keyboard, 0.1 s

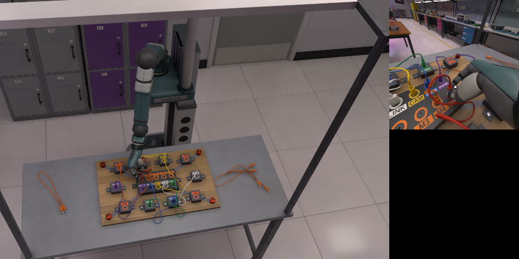R -94 1777 1142, 41 83 -38, -70 2 -71, 1, tips 14 35 124, 16 56 125, 7 45 64. Base. Camera 1846, 8 77 63, 100 -10 0

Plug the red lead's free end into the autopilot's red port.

> w1 x1 thumb 0 1 0 index 0 -2 -1
